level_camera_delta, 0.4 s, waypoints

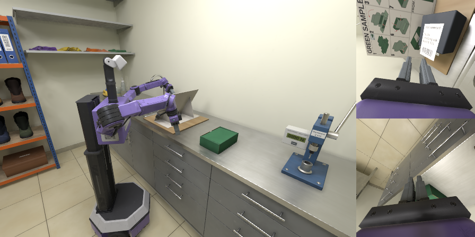R 5 444 872, 25 97 3, -13 1 99, 9. L -41 402 1652, 53 57 -62, -35 82 45, 24. Base. Camera 579, 1 37 93, 100 -2 0

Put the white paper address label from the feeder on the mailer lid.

R500500500500500500499 L500574513454497465500
